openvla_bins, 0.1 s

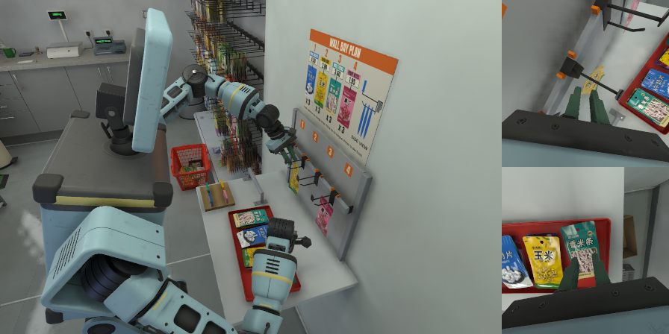R 91 343 887, 3 78 63, 39 57 -72, 25. L 165 -29 1080, 49 77 42, -77 61 -21, 17. Base. Camera 1674, 0 -80 -59

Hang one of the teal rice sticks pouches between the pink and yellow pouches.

128 129 128 127 128 129 57 128 128 128 128 128 128 40 128 128 128
